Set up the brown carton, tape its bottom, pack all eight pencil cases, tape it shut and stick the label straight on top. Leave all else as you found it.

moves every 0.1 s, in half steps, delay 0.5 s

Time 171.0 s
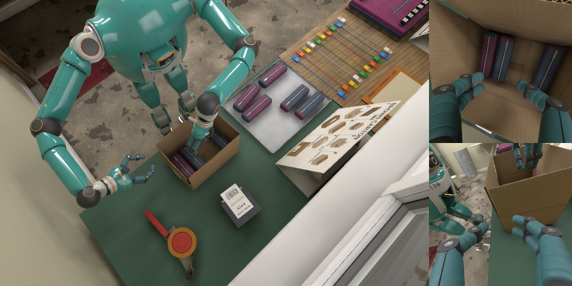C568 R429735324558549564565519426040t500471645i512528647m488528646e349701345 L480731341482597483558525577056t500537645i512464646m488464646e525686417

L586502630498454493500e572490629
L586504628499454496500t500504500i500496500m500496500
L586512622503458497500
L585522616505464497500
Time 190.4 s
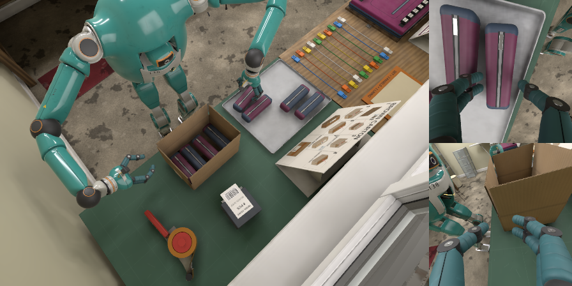C568 R429735324558550564565519426040t500471645i512528647m488528646e348702345 L533762418500600501423499564059t500539645i512463646m488463646e559682486

L502500499t500495500m500505500
Lt500495500i500505500m500505500
Lt500495500i500505500m500505500
Lt500499500i500501500m500501500
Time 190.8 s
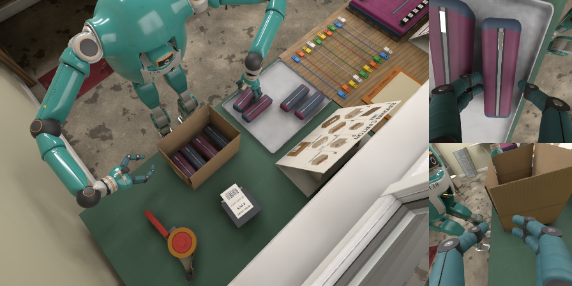C568 R429735324558550564565519426040t500471645i512528647m488528646e348702345 L533766418500600500423499564059t500539645i512463646m488463646e559684485

Lt500488497i500508498m500509498
Lt500476493i500517496m500518496
Lt500470489i500522494m500523494
Lt500472490m500522494
L501500498t500473491
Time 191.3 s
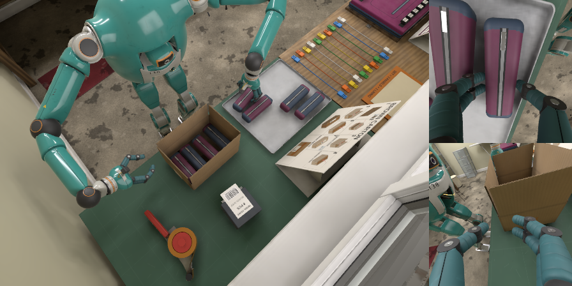C568 R429735324558550564565519426040t500471645i512528647m488528646e348702345 L534766418500600500423499564048t500533646i512468646m488468647e559684485

Lt500475492i500521495
L501498498m500521495
Lt500476492i500520495m500520495
Lt500476493
hold
Lt500477493i500519495
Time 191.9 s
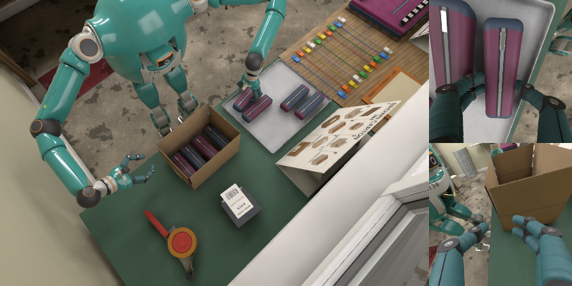C568 R429735324558550564565519426040t500471645i512528647m488528646e348702345 L534766418500600500423499564045t500531645i512468646m488469646e559684485

L500492500
L500454500m500519495
L499412498499502498500
L489388487495510497500
L479382472491518494500e497454495
L467378454484528490500e495454478
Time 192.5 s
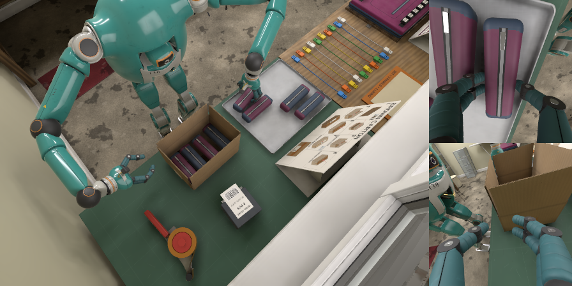C568 R429735324558550564565519426040t500471645i512528647m488528646e348702345 L534766418500600500423499564046t500532645i512468646m488469646e559684485

L458376441480536489500
L449386433480540489500
L444402423482542491500
L437428411488542497500
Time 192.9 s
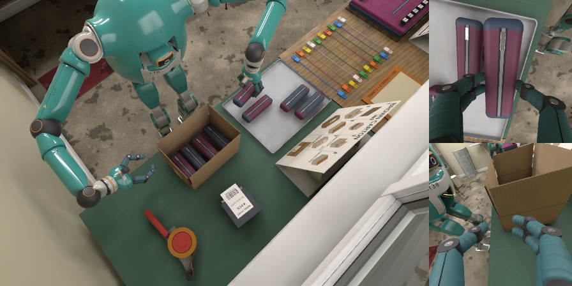C568 R429735324558550564565519426040t500471645i512528647m488528646e348702345 L533749417501600498425502567046t500532645i512468646m488469646e558677487

L428454398494542500500
L421478386497544503500e467502375
L416492379499544504500
L412498378500544506500
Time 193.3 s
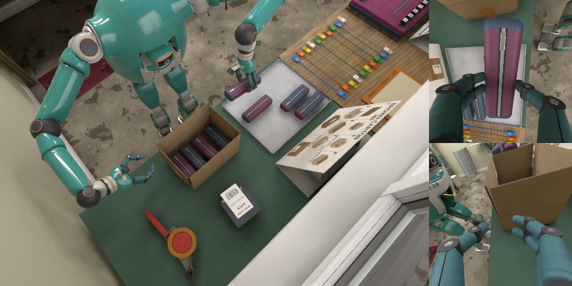C568 R429735324558550564565519426040t500471645i512528647m488528646e348702345 L526726406507599486442516580046t500532645i512468646m488469646e557669479

L412500378502544507500
L413502376500544506500
L416506379498546506500e405508396
L428530398498550501500e412516419
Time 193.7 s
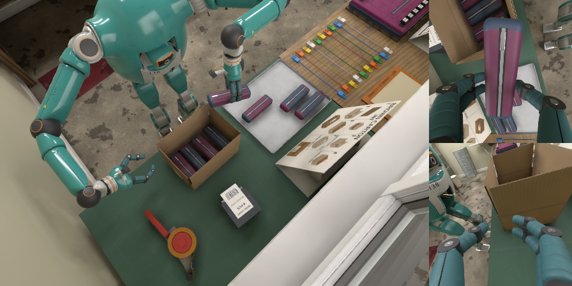C568 R429735324558550564565519426040t500471645i512528647m488528646e348702345 L509712382501597477474523594046t500532645i512468646m488469646e553668456

L442556421492556498500e429532440
L460594446485566494500e460556465
L474618464479568494500e487570486
L472620466469550506500
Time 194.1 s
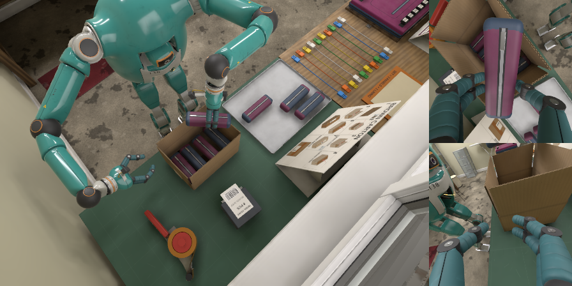C568 R429735324558550564565519426040t500471645i512528647m488528646e348702345 L489712356489597480506520598046t500532645i512468646m488469646e537671428

L466610464466530520500
L474594474477514517500
L487580486490502508500
L487552486
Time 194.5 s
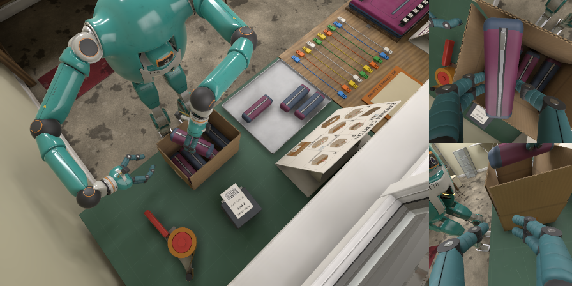C568 R429735324558550564565519426040t500471645i512528647m488528646e348702345 L476723338482597483546524585046t500532645i512468646m488469646e521677414

L484530483t500483496i500514497m500515497
Lt500494499i500505499m500505499
Lt500501500i500499500m500499500
L502498501t500502500i500498500m500498500
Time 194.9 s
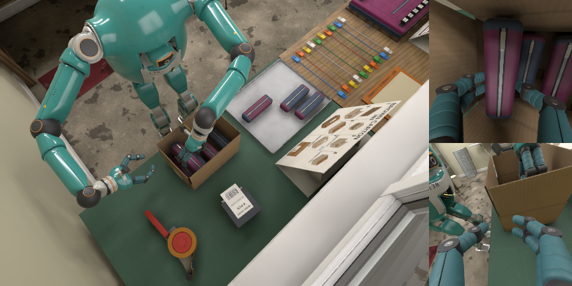C568 R429735324558550564565519426040t500471645i512528647m488528646e348702345 L469747331468590471564543564046t500532645i512468646m488469646e521695415

L501496502t500502500i500497500m500497500
Lt500502500i500497500m500497500
Li500497500
hold
